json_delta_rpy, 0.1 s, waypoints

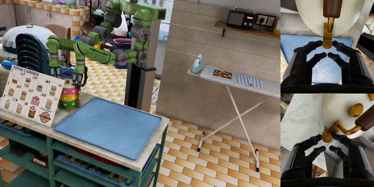R 651 18 1003, 0 0 -100, 21 98 0, 26, tips 18 -20 147, 18 22 147, -18 12 145, -18 -12 145. L 533 182 1004, 0 0 -100, -82 -57 0, 24, tips 18 20 146, 18 -20 146, -18 -9 145, -18 9 145. Base. Camera 1157 1605 1761, -56 -69 -46, -81 58 11

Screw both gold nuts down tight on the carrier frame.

{"right": {"position": {"x": 0.9, "y": 3.8, "z": 0.8}, "rotation": {"roll": 0.0, "pitch": 0.0, "yaw": 14.1}, "grip": 0.18, "thumb": {"thumb_x": 0.0, "thumb_y": 2.4, "thumb_z": 0.3}, "index": {"index_x": 0.0, "index_y": -2.5, "index_z": -0.4}, "middle": {"middle_x": 0.0, "middle_y": 0.7, "middle_z": 1.0}, "ring": {"ring_x": 0.0, "ring_y": -1.5, "ring_z": 1.0}}, "left": {"position": {"x": -4.1, "y": -3.1, "z": -0.5}, "rotation": {"roll": -0.1, "pitch": 0.1, "yaw": 16.4}, "grip": 0.05, "thumb": {"thumb_x": 0.1, "thumb_y": -14.3, "thumb_z": -6.0}, "index": {"index_x": 0.0, "index_y": 20.7, "index_z": -8.5}, "middle": {"middle_x": 0.0, "middle_y": 16.6, "middle_z": -7.2}, "ring": {"ring_x": 0.0, "ring_y": -15.9, "ring_z": -7.5}}, "base": {"forward": 0.2, "left": 0.0, "turn_left": 0.0}}
